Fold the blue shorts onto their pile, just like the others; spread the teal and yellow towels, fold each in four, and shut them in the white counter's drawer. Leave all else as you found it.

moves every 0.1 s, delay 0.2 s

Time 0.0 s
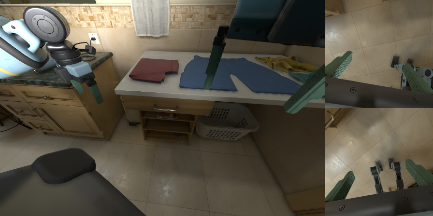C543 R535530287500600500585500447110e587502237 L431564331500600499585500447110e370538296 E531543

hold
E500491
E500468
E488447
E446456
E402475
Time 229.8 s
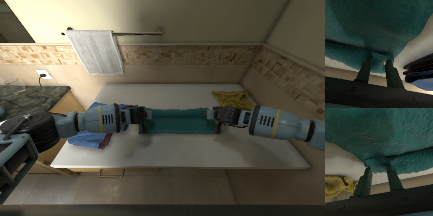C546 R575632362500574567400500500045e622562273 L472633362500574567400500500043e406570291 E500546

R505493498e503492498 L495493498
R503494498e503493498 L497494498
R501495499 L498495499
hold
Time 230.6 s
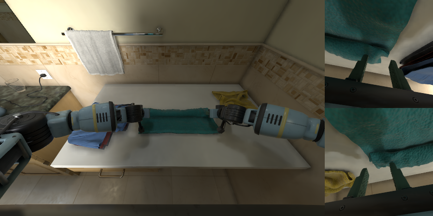C546 R577629362500574568400500500046e624559271 L469629362500574567400500500046e403568291 E500546

R501478486491500500500 L500478485492500500500e495481503
R500481481488500500500 L500481481489500500500
R499489478486500500500 L501489479486500500500
R499498477485500500500 L502499477484500500500
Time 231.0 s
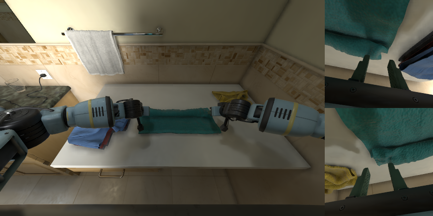C546 R577622357501580559400500500040e627553270 L469622357500580560400500500040e401561291 E500546

R498504476484500500500e498491503 L502504475484500500500
R497504475484500500500 L502504475484500500500
R496505473483500500500 L502505474484500500500
R495507473484500500500 L502507474484500500500
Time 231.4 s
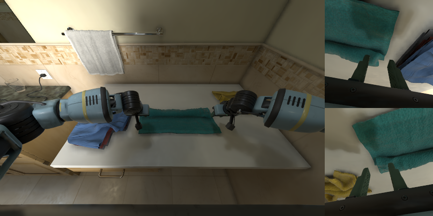C546 R576621346500592540400500500040e626549270 L470621346500592540400500500040e401559292 E500546

R496507478488500500500 L501507478487500500500
R497506484491500500500 L501506484491499500500
R498504492 L501504491495500500500
R499501498498500500500
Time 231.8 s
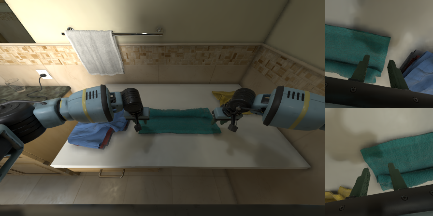C546 R575624336500598520400500500040e626549271 L471624336500598520400500500040e402560292 E500546

L500500500500500500500
hold
R501501500 L501501500
R504508501 L503507500
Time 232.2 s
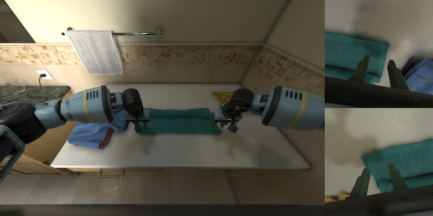C546 R574624334500599517400500500040e625549272 L471624334500599517400500500040e402560292 E500546

R507516501 L505513499
R507519501501500500500 L505516499
R505519501 L504518500501500500500
R502520500e497505503 L501519500
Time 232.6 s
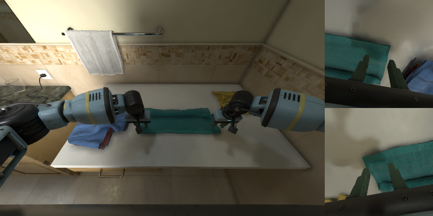C546 R576629335500599517400500500040e626552271 L472628334500599517400500500040e404563292 E500546

R500519500 L500518499
R500510501 L500511500
R500504500
R500500500 L500500500
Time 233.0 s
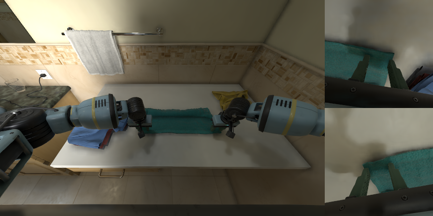C546 R577637335500598517400500500040e625554272 L473636334500598518400500500040e405566292 E500546

hold
hold
R500501500 L500501500
R500502500 L500502500
R500502501 L500503500
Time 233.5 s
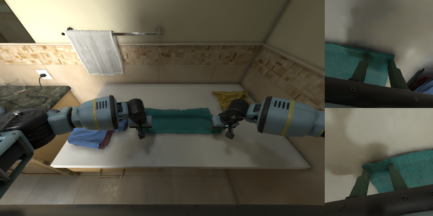C546 R577637335500598518400500500040e625554272 L473636334500598518400500500040e405567292 E500546

R500502501 L500503501
R500503500 L500503501
R500503500 L500503500
R500503500500500500497 L500503500
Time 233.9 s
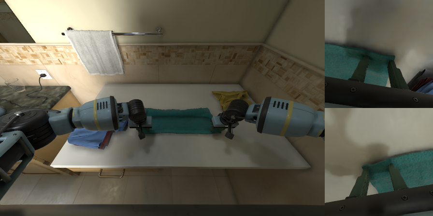C546 R577638335500598518400500500040e624554272 L473637334500598518400500500040e405567292 E500546

R500503500500500500509 L500503501
hold
hold
hold
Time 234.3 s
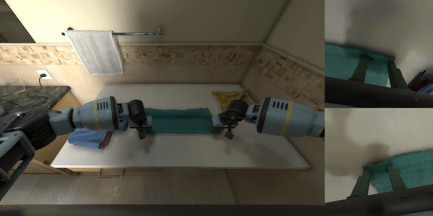C546 R577638335500598518400500500039e624554272 L473638335500598518400500500040e406567292 E500546

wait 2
R500503500499500500494 L501503500500500500492
R499503500
R498503500500500499490 L502502500500500501493
L502502500
R499503500500500500492 L501503501500500500495
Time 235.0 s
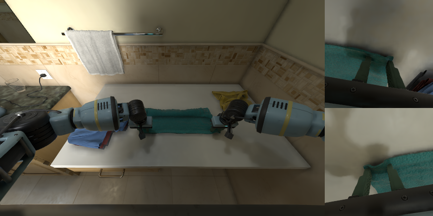C546 R577638335500598518400500500029e624554273 L473638335500598518400500500027e406567292 E500546

R498503500 L501503501
R499503500500500500494 L501503500499499500493
R498503500 L501503500
R499503500499500500494 L501503500500500501494
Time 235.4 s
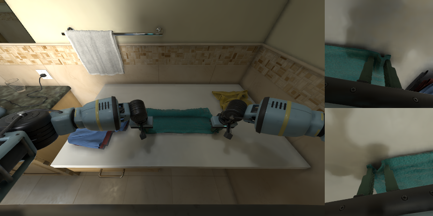C546 R576638335500598518400500500016e624555273 L474638335500598518400500500016e407568292 E500546

R499503499
R499503499500500499496 L501503501500500500497
L501503501
R500504500 L501503500
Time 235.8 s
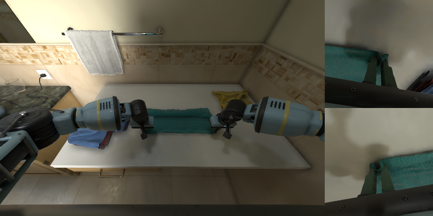C546 R575638335500598518400500500007e623555274 L475638335500598518400500500007e407568293 E500546

R499504500 L502503500
R499503500
hold
hold
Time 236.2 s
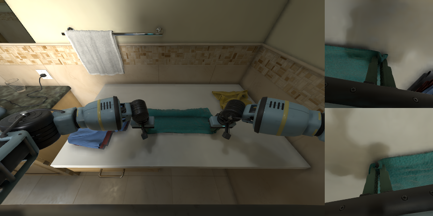C546 R574638335500598518400500500006e623555274 L476638335500598518400500500007e408568293 E500546

hold
hold
L500502500
hold
L500503500
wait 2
R500496501501500500500 L500495502501500501500
R500487502502500500500 L500486504503500501500
R500475505504500500500 L500475508505500500500
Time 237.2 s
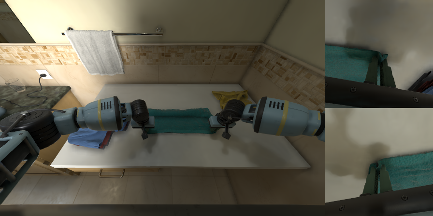C546 R574637335500598519400500500006e623554274 L476637335500598518400500500006e408567293 E500546

R500467507506500501500 L500468510506500500500
R500466510508500501500 L500467513507500500500
R501468513508500500500 L500468516508500500500
R500468517508500500500e501487499 L500468518508500500500
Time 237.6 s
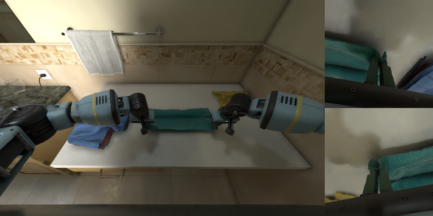C546 R574624338500596527400499500006e626550271 L476624339500596527400500500006e407562294 E500546

R499468520508500500500e499487501 L499468520508500500500
R499469522508500500500e498489503 L499469522508500500500
R500470523508500500500 L500470523508500500500
R500470525508500500500 L500470524508500501500
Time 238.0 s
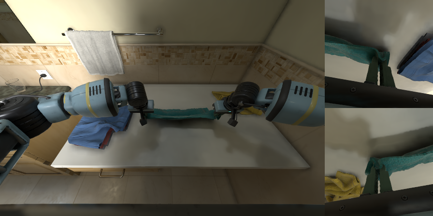C546 R574611347500592539400500500006e626545271 L476610348500592539400500500006e406555295 E500546

R499469527509500500500 L500468525509500501500e504482502
R499472526508500499500 L499470525508500500500
R500471527508500500500 L499470525508500500500
R500471526508500500500 L500472525508500500500
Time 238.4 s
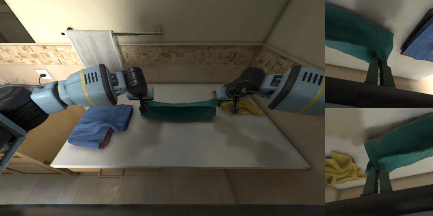C546 R574597358500587550400500500006e624541273 L476597359499587550400499500006e408549296 E500546

R500471525508500500500 L500471525508500500500
R500471525508500500500 L499471524508500500500
R500472524507500500500 L499472524507500500500
R500472524507500500500 L500472525507500500500
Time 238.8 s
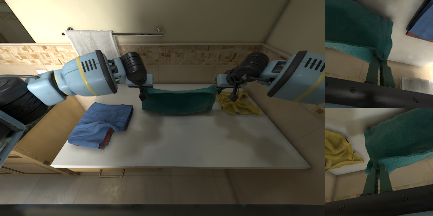C546 R574585370500580560400500500006e621539276 L476584370499580560400499500006e411544297 E500546

R500472525507500500500e490490508 L500472525507500500500
R500473526507500500500 L500473525507500500500
R499473526507500500500 L499473525507500500500
R500473526507500500500 L499472526507500500500
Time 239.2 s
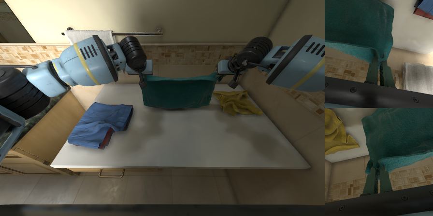C546 R574572381500574567400500500006e616535280 L476572381500574568400499500006e415539298 E500546

R500474527507501500500 L500474526507500500500
R500473528507501500500 L500474527507500500500e516488502
R500475526507500500500 L499476526507500500500
R500480521506500500500 L499479522506500500500
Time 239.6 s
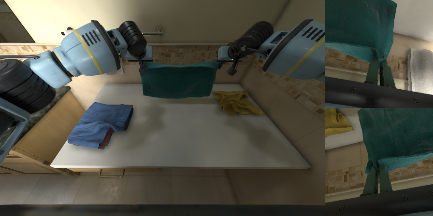C546 R573560393500567574400500500006e610532284 L476560393500567575400500500006e421535299 E500546

R500486516504500500500 L500486515504500500500
R500491509 L500492508
hold
R500500500501500500500
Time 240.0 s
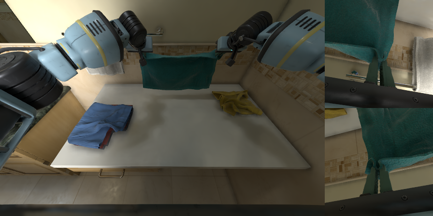C546 R573554400500562578400500500006e605531287 L475554400500562578400500500006e426533299 E500546

hold
hold
hold
L500500500
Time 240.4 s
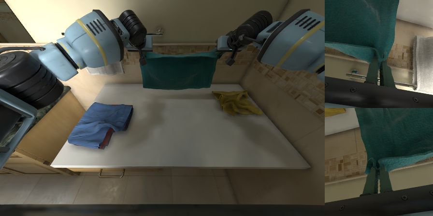C546 R573554400500562579400500500006e605531287 L475554400500562579400500500006e426533299 E500546

hold
hold
hold
hold
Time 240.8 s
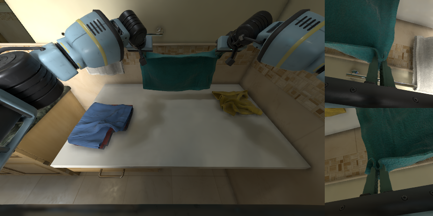C546 R573554400500562579400500500006e605531287 L475554400500562579400500500006e426533299 E500546

hold
hold
hold
hold
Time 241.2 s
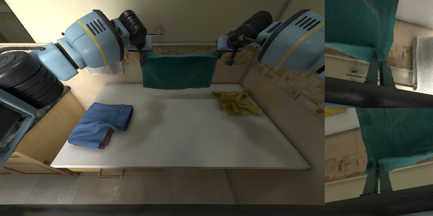C546 R573554400500562579400500500006e605531287 L475554400500562579400500500006e426533299 E500546

hold
hold
hold
hold
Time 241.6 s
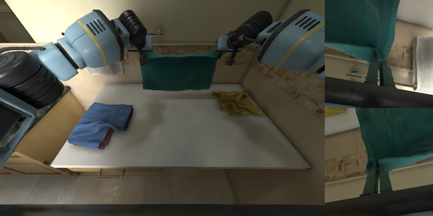C546 R573554400500562579400500500006e605531287 L476554400500562579400500500006e426533299 E500546

hold
hold
hold
hold
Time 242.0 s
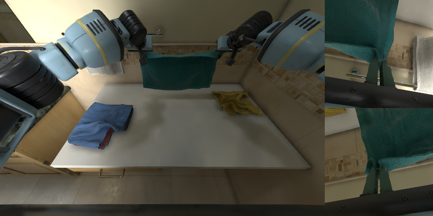C546 R573554400500562579400500500006e605531287 L476554400500562579400500500006e426533299 E500546

hold
hold
hold
hold
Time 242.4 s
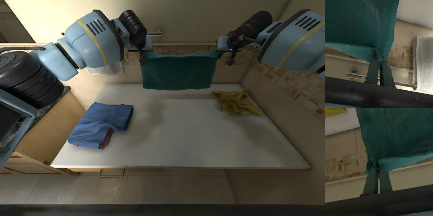C546 R573554400500562579400500500006e605531287 L476554400500562579400500500006e426533299 E500546

hold
hold
hold
hold
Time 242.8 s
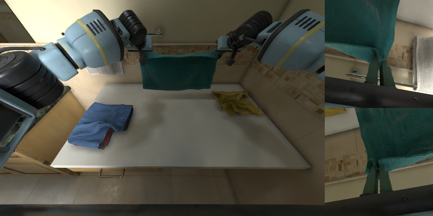C546 R573554400500562579400500500006e605531287 L475554400500562579400500500006e426533299 E500546

hold
hold
hold
hold
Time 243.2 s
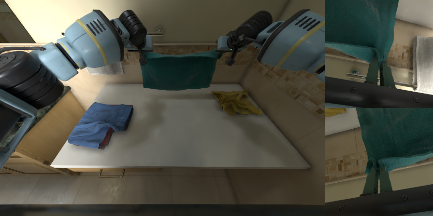C546 R573554400500562579400500500006e605531287 L475554400500562579400500500006e426533299 E500546

hold
hold
hold
hold
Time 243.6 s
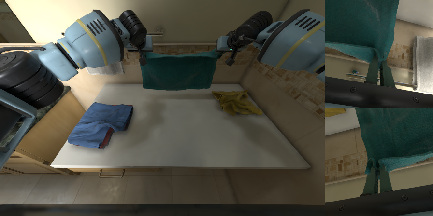C546 R573554400500562579400500500006e605531287 L475554400500562579400500500006e426533299 E500546

hold
hold
hold
hold
hold
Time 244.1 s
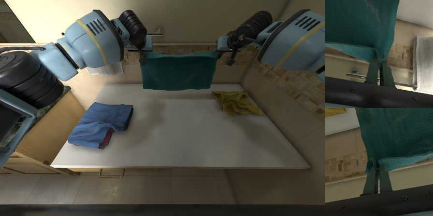C546 R573554400500562579400500500006e605531287 L475554400500562579400500500006e426533299 E500546

hold
hold
hold
hold
hold
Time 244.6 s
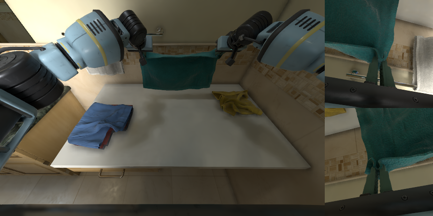C546 R573554400500562579400500500006e605531287 L475554400500562579400500500006e426533299 E500546

hold
hold
hold
R500506499 L500506500
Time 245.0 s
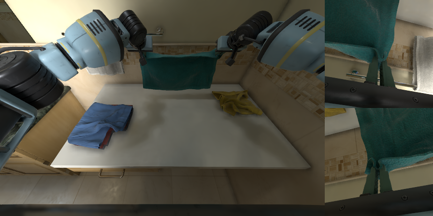C546 R573554400500562579400500500006e605531287 L475554400500562579400500500006e426533299 E500546

R501514499 L499514500
R501521500 L499521500
R500524500500501500500 L499524500
R500524499 L499524499
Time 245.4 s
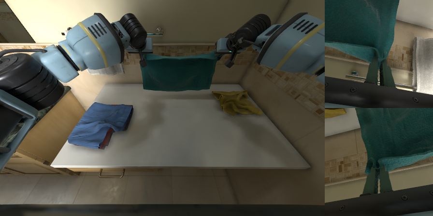C546 R574558400500562579400500500006e606534287 L475558400500562579400500500006e425536300 E500546

R500522497 L499522498
R500519496 L500520497
R501517494e505503498 L500518495
R500514488 L500514488
